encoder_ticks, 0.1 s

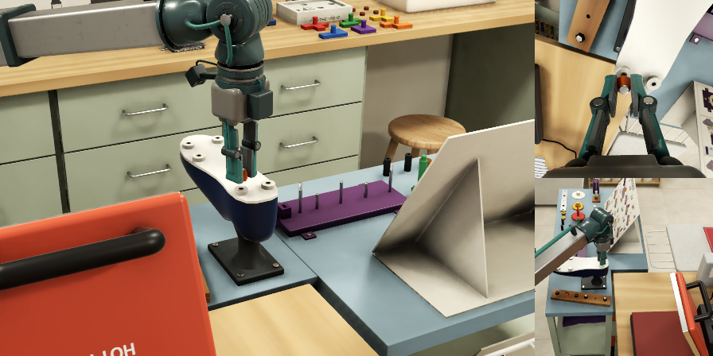R joints 49 101 240 240 0 -101 -160, 650 -699 184, 0 0 -100, 93 36 0, 15. Torso joints 648. Base. Camera 215 -1620 667, 41 80 -44, 89 -46 1
2610,3201,240,240,2050,897,226,15,648,0,0,2048

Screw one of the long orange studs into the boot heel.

2610,3195,239,239,2050,903,226,0,648,0,0,2048
